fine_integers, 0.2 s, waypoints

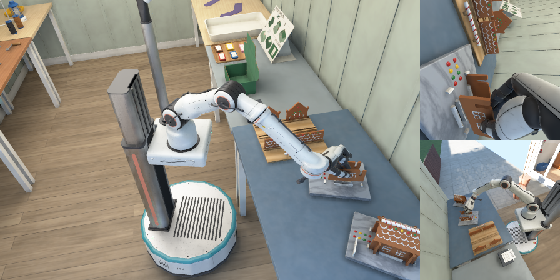R 826 -157 108, 75 3 -66, 0 100 3, 3, tips 22 53 177, 34 77 179, 9 78 178, -15 61 79, -31 60 72. Base. Camera 441 -1157 1218, -15 72 -68, 99 13 -8
82640,-15722,10784,131,22968,412,326,2173,5296,17703,3421,7716,17878,905,7787,17792,-1461,6099,7945,-3132,5958,7219,0,0,0

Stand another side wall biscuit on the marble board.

82428,-15496,9962,412,23144,347,0,2424,6399,17397,3220,7079,17683,813,7217,17614,-1495,6147,7909,-3021,5854,7278,88,-9,0
